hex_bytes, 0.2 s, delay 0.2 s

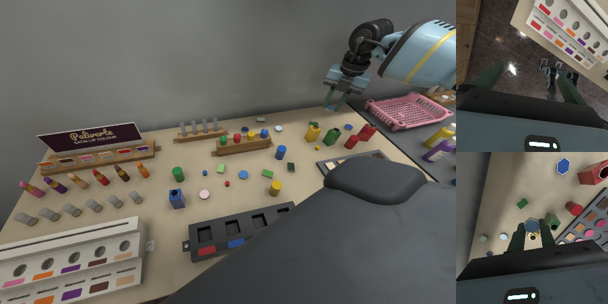R 358 358 510, -1 100 2, 83 2 -56, 28. L -422 282 -99, 0 100 0, 85 0 53, 110. Base. Head -32 50. Camera 1260, 0 77 64, 100 0 0

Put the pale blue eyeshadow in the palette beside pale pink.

63A97C8128107F575BC4F800800800800800800000800800800800800
